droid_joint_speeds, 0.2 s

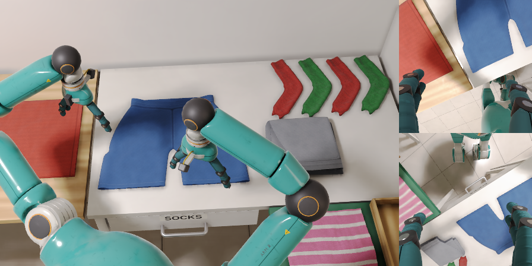R joints 160 58 -71 102 133 -108 -1, 366 -62 294, 0 0 -100, 0 100 0, 126, tips 0 -75 146, 12 74 147, -12 74 147. L joints 170 99 -95 109 -57 115 -41, 400 327 256, 0 0 -100, 0 -100 0, 126, tips 0 75 145, 12 -74 147, -12 -74 147. Torso joints 265. Base. Camera -228 -397 1377, 52 29 -80, 46 -89 -2

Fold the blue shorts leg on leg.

[0.00, 0.01, 0.00, 0.01, 0.00, 0.00, 0.00, 0.00, 0.000, 0.000, 0.000, 0.000, 0.000, 0.000, 0.000, 0.000, 0.000, 0.00, 0.00, 0.00, 0.01, 0.00, 0.00, 0.01, 0.00, 0.000, 0.000, 0.000, 0.000, 0.000, 0.000, 0.000, 0.000, 0.000, 0.000, 0.036, 0.032, -0.04]
